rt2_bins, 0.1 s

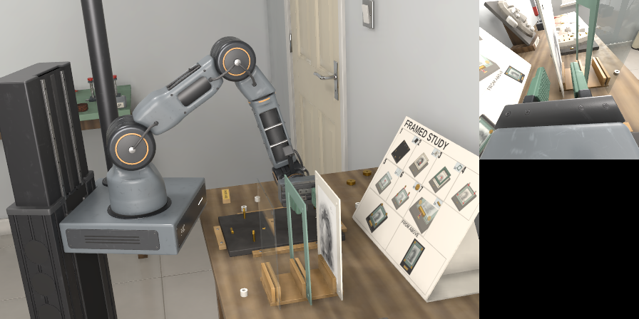R 479 -23 137, 34 -94 -1, -94 -34 1, 38. Base. Camera 610 -1325 711, -20 92 -33, 98 19 -8

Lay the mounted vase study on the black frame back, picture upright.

0 133 122 128 127 126 128 151 128 128 128
